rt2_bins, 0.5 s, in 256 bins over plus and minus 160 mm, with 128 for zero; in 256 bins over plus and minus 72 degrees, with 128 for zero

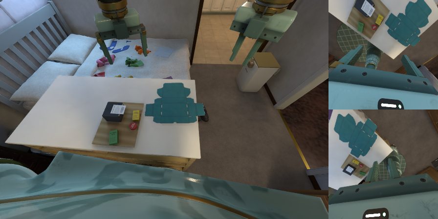R 469 -203 539, -1 1 -100, -50 -87 0, 28. L 467 154 524, 0 2 -100, 50 -86 -2, 110. Base. Head 9 56. Camera 111 -38 770, 53 11 -84, 16 -99 -3

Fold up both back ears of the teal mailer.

0 125 132 130 128 128 128 190 125 132 129 127 128 128 0 149 65 143 128 128
